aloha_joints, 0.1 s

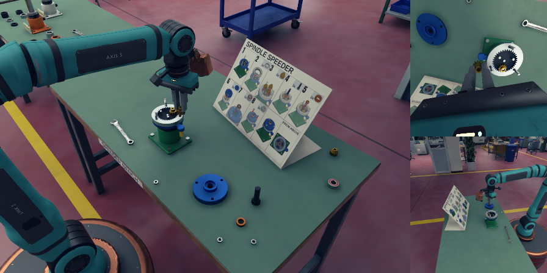R joints -4 -13 110 -1 83 -22, 522 32 197, 0 -1 -100, -44 90 -1, 15. Camera 118 -678 789, 43 61 -66, 82 -58 -1
[-0.075, -0.224, 1.927, -0.011, 1.440, -0.384, 0.13]

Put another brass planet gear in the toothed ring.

[-0.240, -0.231, 1.931, -0.001, 1.443, -0.182, 0.09]
